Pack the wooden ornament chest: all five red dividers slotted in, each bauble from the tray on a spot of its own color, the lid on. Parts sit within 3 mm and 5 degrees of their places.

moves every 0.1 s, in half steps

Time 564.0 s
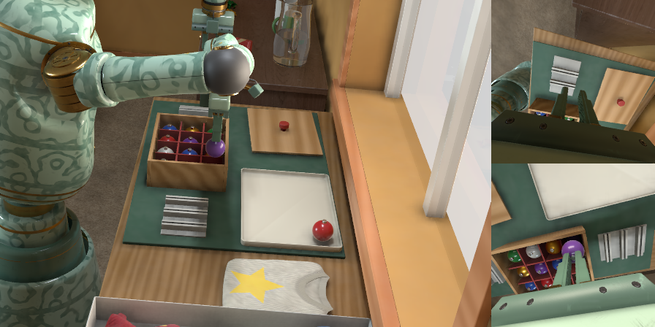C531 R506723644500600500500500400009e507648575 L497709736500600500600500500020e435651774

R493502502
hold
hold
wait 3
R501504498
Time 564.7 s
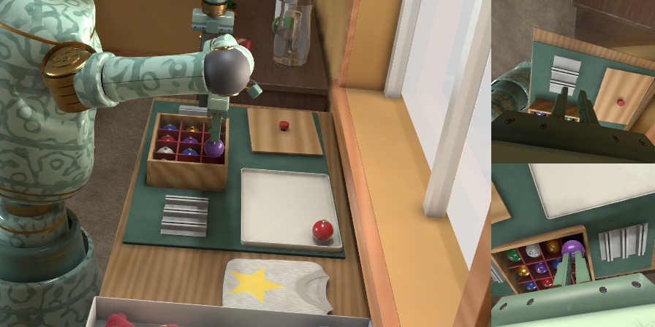C531 R505723644500600500500500400009e507648575 L497709736500600500600500500020e435651774

R499512498
R499524498
R499536498
R500546500e506520508
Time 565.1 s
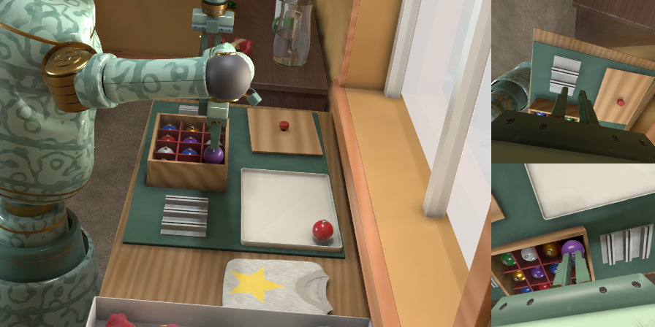C531 R505730644500600500500500400009e508651575 L497709736500600500600500500020e435651774

R500554500
R500550500
R498542499
R498528499
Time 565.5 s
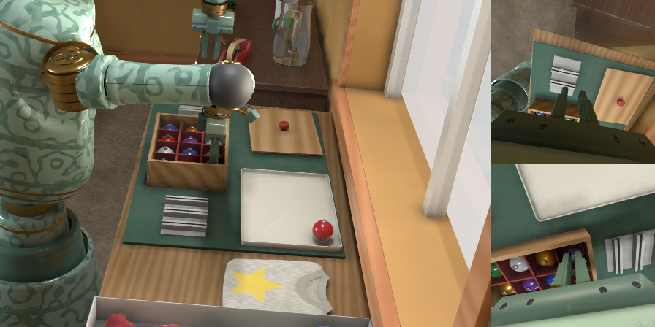C531 R505740644500600500500500400009e509656577 L497709736500600500600500500020e435651774

R500516500501500498510
R498506499
R498502499
hold
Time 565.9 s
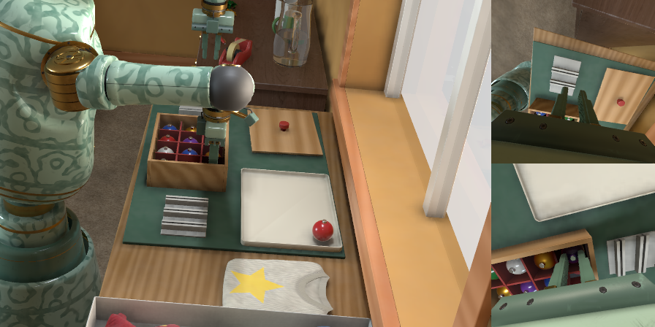C531 R505741644500600500500500400019e509658578 L497709736500600500600500500020e435651774

hold
R500498500
hold
hold
hold
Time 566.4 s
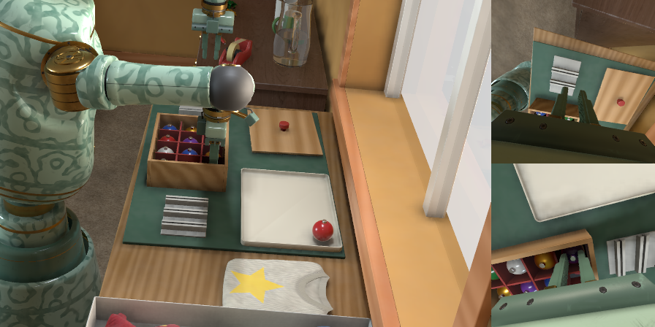C531 R505741644500600500500500400019e509658578 L497709736500600500600500500020e435651774

R498486499
R501472498
R504454495
R512444489
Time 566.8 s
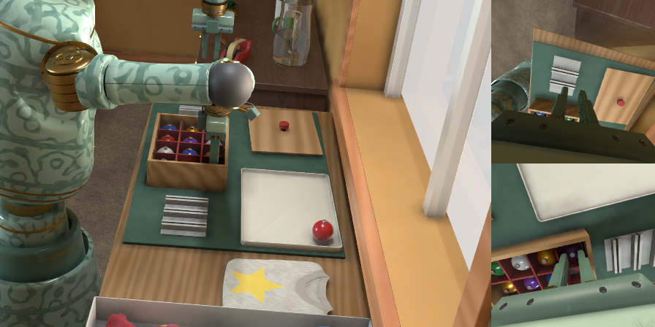C531 R505738644500600500500500400019e508655576 L497709736500600500600500500020e435651774

R532456476
R553476459500500500504
R570490445
R581496436
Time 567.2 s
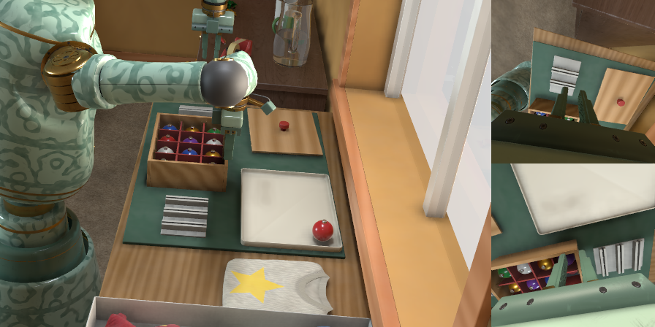C531 R514730637500600500500500400023e506651568 L497709736500600500600500500020e435651774

R586500433
R588500433
R588498432e489498474
R586498433
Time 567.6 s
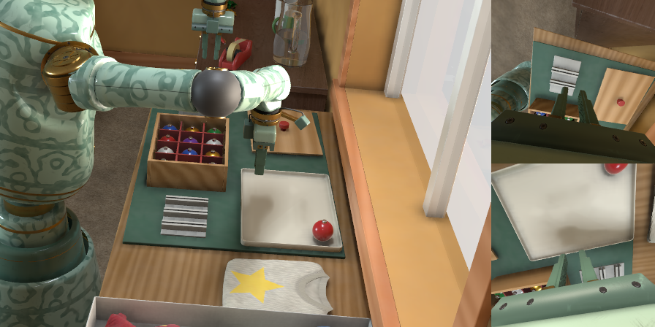C531 R534730620500600500500500400023e502652559 L497709736500600500600500500020e435651774

R586498433
R588500432
R588500433
R585500435
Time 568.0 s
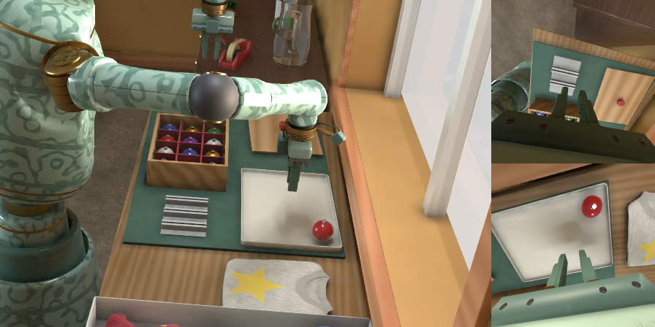C531 R552730606500600500500500400023e502654558 L497709736500600500600500500020e435651774

R580502440
R572506446
R553510461
R532514476
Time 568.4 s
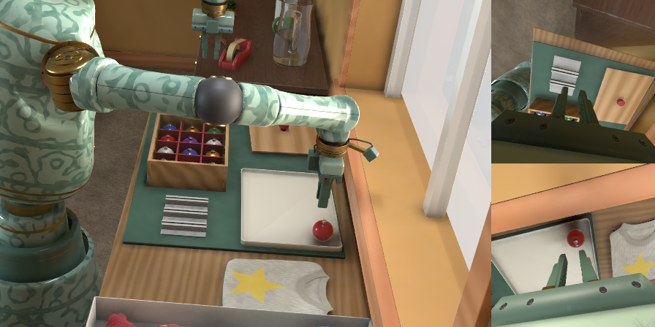C531 R567731594500600500500500400023e505657562 L498709736500600500600500500020e435651774

R515510490
hold
hold
hold
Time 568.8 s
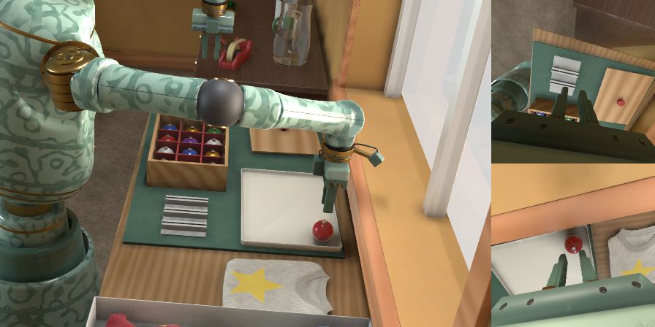C531 R569732592500600500500500400023e505659563 L497709736500600500600500500020e435651774

hold
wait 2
R499504498
R499510496
R499520498
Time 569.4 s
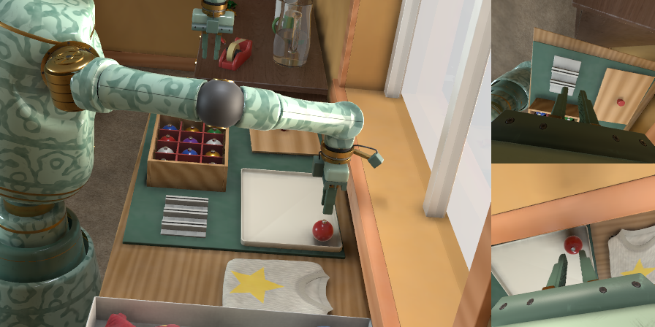C531 R569734592500600500500500400023e505659563 L497709736500600500600500500020e435651774

R498528499
R500532500
R500532500
R498524499
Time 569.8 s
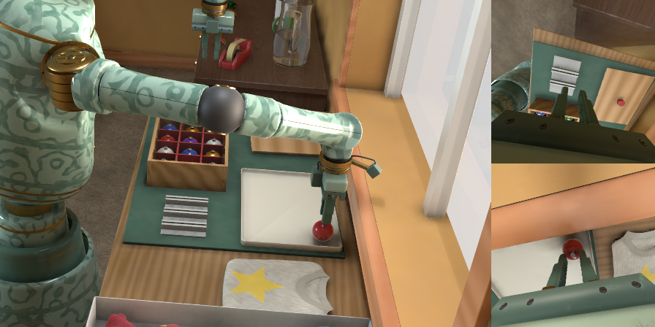C531 R569740592500600500500500400023e506663564 L497709736500600500600500500020e435651774

R498514499
hold
hold
R498500499500500500484
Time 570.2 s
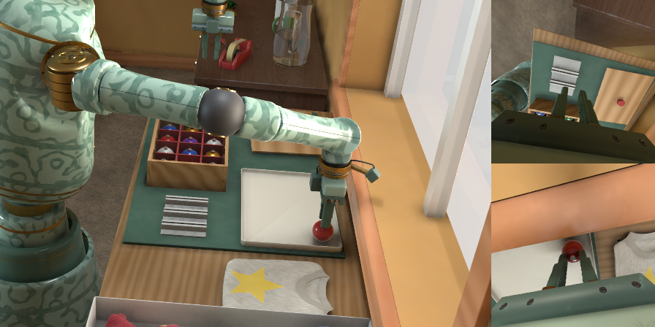C531 R569742592500600500500500400023e506664564 L497709736500600500600500500020e435651774

hold
hold
R500500500
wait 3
R498486499
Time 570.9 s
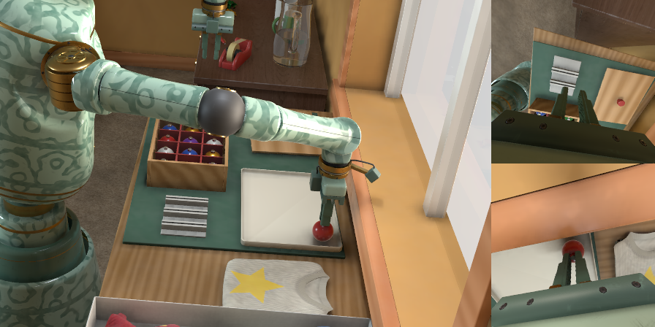C531 R569742592500600500500500400009e506664564 L497709736500600500600500500020e435651774

R498468499
R498438499
R493416502
R477416514
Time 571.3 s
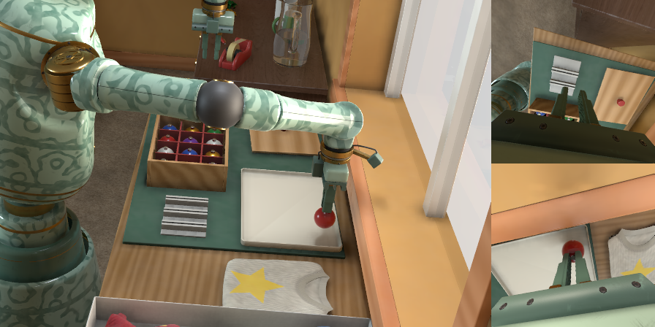C531 R568731592501600500500500400009e505658562 L497709736500600500600500500020e435651774

R455430527
R432458541
R414480554e480468474
R402494559e485480479
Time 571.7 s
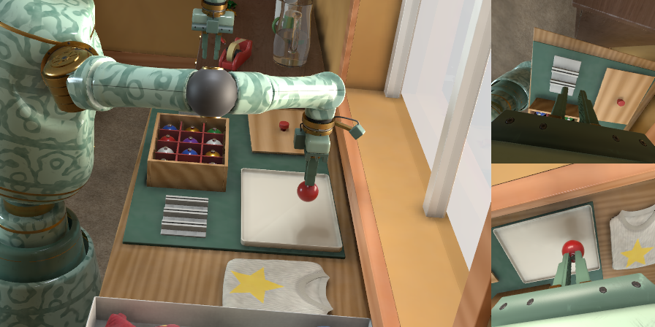C531 R558721599501600500500500400009e500650556 L497709736500600500600500500020e435651774

R399500561e491488487
R401500561
R399500561
R399500563
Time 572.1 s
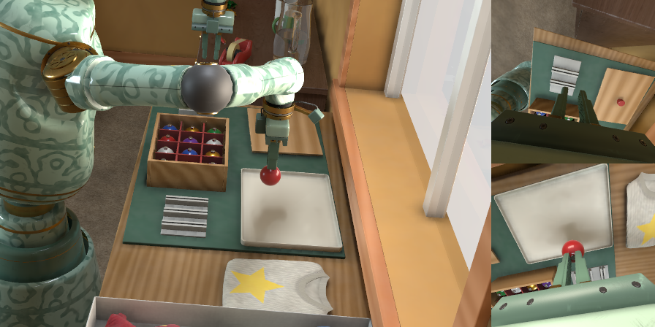C531 R535721614501600500500500400009e499647554 L497709736500600500600500500020e435651774

R399500563
R399500563
R399500563
R401502563499500502500
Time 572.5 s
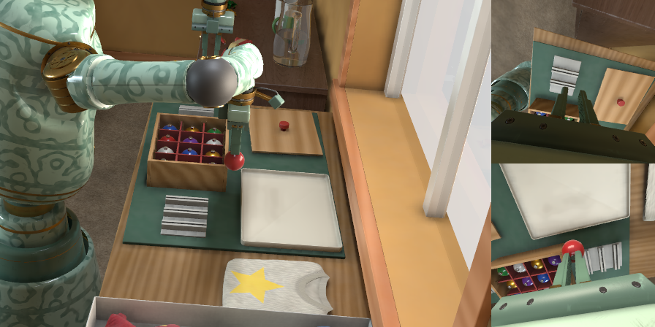C531 R517721626501600500500500400009e501646560 L497709736500600500600500500020e435651774

R401502563
R404504560e520492568
R414506554
R437512540
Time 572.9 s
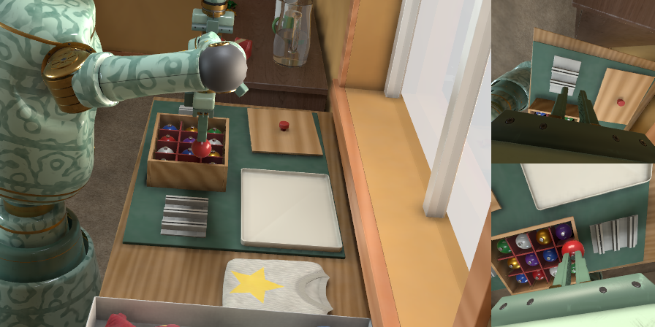C531 R495721640501600499500499400009e505645573 L497709736500600500600500500020e435652774

R457516525
R478512512
hold
hold
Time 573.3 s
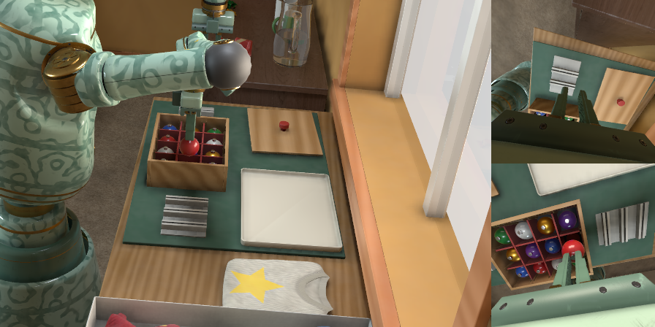C531 R490724644500600500500500400009e507646578 L497709736500600500600500500020e435652774

hold
hold
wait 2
R498504499
R498512499
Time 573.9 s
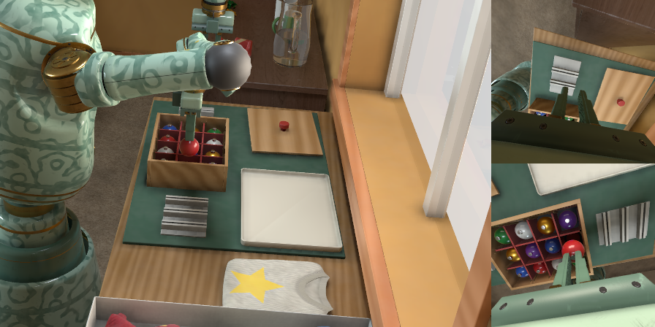C531 R490724644500600500500500400009e507646578 L497709736500600500600500500020e435652774

R498524499
R500536500
R500548500
R500552500
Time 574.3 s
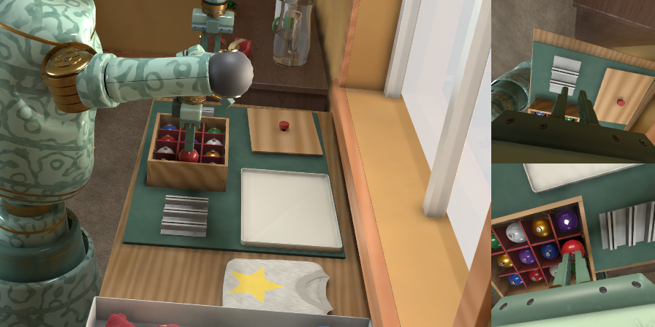C531 R490733644500600500500500400009e508651580 L497709736500600500600500500020e435652774

R498550499
R498540499
R499528498
R500516500502500501510
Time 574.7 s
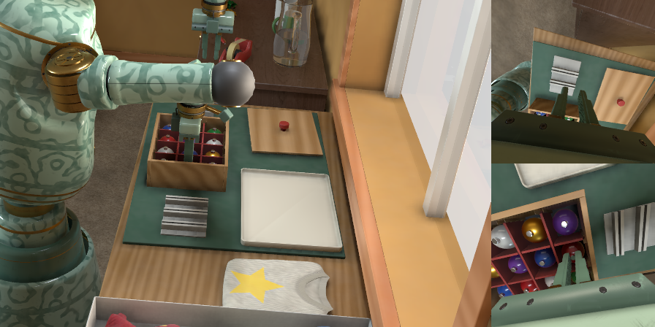C531 R490740644500600500500500400009e510657581 L497709736500600500600500500020e435652774

R500506500
hold
hold
hold
hold
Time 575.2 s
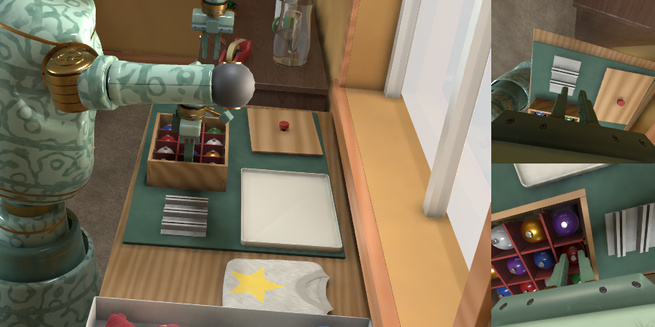C531 R490741644500600500500500400019e510658581 L497709736500600500600500500020e435652774

R498486499
R499468498
R501448490
R503434476
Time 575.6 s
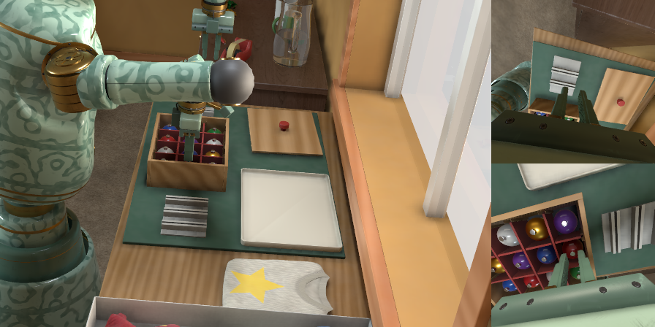C531 R490735643500600501500501400019e509654578 L497709736500600500600500500020e435652774

R508438448e474452437
R514448423498500499500e466460409
R517454405
R517458397
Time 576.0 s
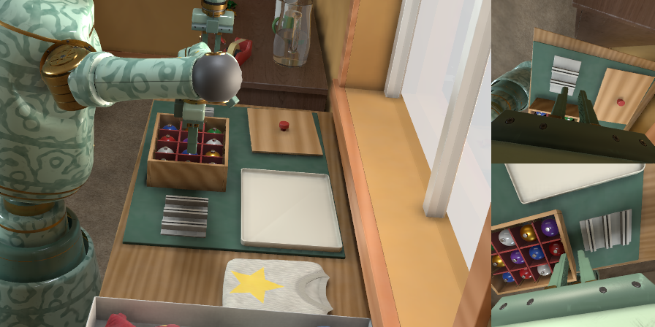C531 R493723629500600500500500400019e501646560 L497709736500600500600500500020e435651774

R518458393
R518456393
R516458401
R515464411
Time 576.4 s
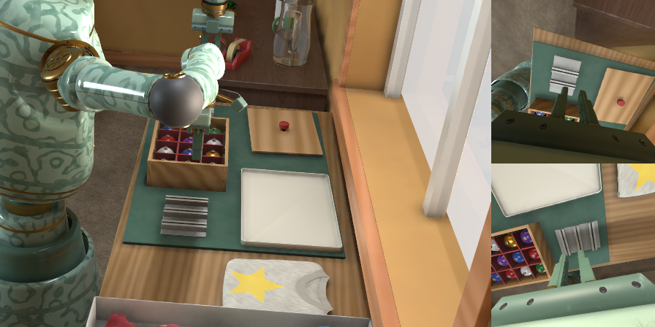C531 R496714607500600501500501400019e484648536 L497709736500600500600500500020e435651774

R510474434
R506484456e466526467
R504492478e487516488
Re499508498
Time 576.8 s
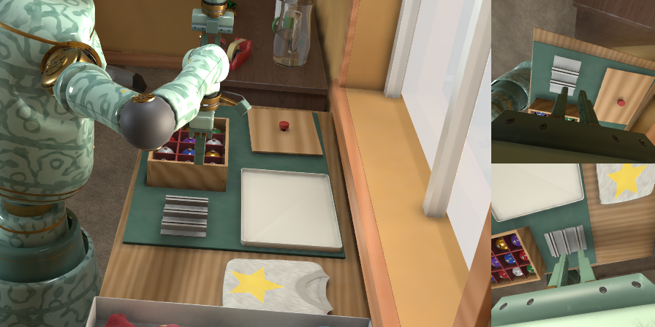C531 R497711597500600501500501400019e476653528 L497709736500600500600500500020e435652774

hold
hold
B500500499
B500500491
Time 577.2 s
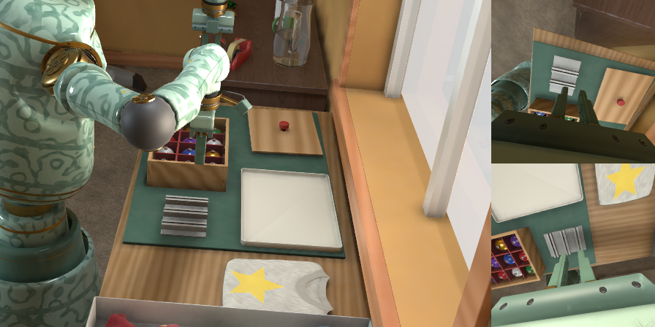C531 R497710596500600500500500400019e476653528 L497709736500600500600500500020e435651774

B500500477
B500500460
B500500446
B500500437
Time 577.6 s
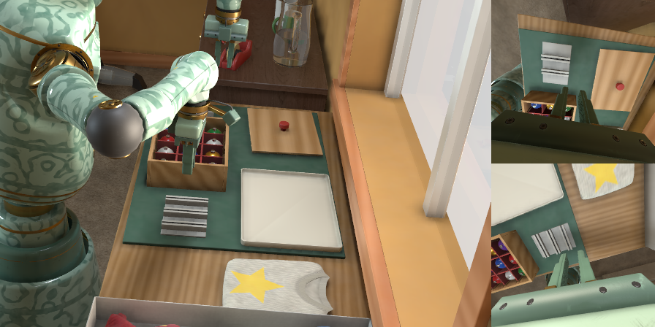C531 R491710583500600500487500401019e463653520 L509709721500600500599500487020e449651769

B500500431
B500500431
B500500436
B500500445
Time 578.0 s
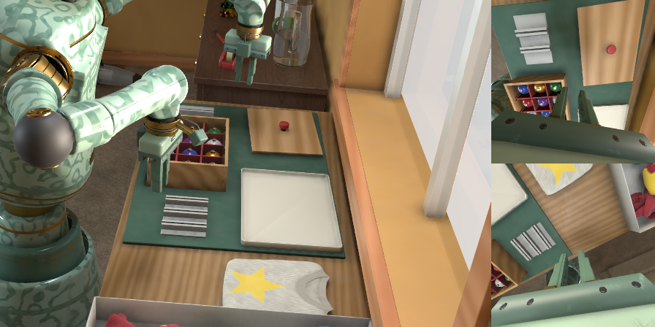C531 R477710565500600500468500405019e437653508 L522709697500600500595500468020e473651755

B500500457
B500500473
B500500488
hold
